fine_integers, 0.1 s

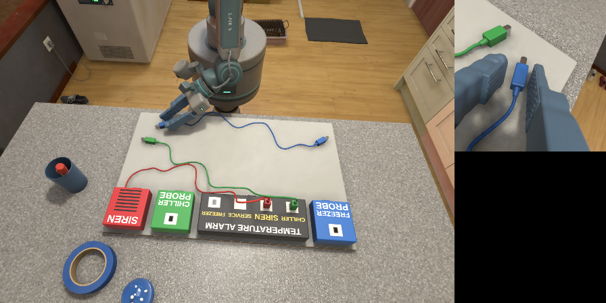R 499 -99 948, 45 -72 -53, -85 -53 1, 27. Base. Camera 974 191 1574, -53 -10 -85, -20 98 1
49912,-9941,94759,21008,-11537,11536,2703,0,0,0

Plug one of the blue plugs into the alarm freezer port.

50124,-10400,94143,21020,-11526,11546,2703,-3,-7,1
